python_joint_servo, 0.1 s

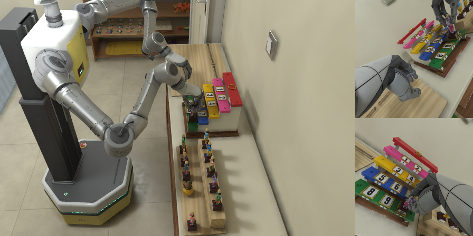R joints 54 48 -51 122 38 -90 69, 645 -147 141, 2 1 -100, 100 6 2, 9, tips 16 38 135, 25 63 136, 6 63 136, -11 57 132. L joints 76 63 -99 132 15 -59 97, 589 123 102, 20 -7 -98, -93 31 -21, 27, tips 15 -29 134, 25 -72 135, 6 -73 135, -11 -73 131. Torso joints 670. Base. Camera 605 -1189 1045, -2 73 -68, 100 4 1
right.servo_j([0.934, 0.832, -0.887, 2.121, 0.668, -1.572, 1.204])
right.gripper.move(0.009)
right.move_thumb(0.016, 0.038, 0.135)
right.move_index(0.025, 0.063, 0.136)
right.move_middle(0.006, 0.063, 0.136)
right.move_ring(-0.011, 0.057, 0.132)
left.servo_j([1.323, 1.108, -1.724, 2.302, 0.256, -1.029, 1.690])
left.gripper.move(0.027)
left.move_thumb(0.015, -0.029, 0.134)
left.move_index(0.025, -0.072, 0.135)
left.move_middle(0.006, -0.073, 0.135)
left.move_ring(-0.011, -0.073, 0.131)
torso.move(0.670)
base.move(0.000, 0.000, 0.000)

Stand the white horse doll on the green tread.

right.servo_j([0.934, 0.832, -0.886, 2.121, 0.671, -1.572, 1.204])
right.gripper.move(0.010)
right.move_thumb(0.017, 0.038, 0.134)
right.move_index(0.025, 0.064, 0.136)
right.move_ring(-0.011, 0.058, 0.132)
left.move_thumb(0.015, -0.028, 0.134)
left.move_index(0.025, -0.072, 0.136)
left.move_middle(0.006, -0.072, 0.136)
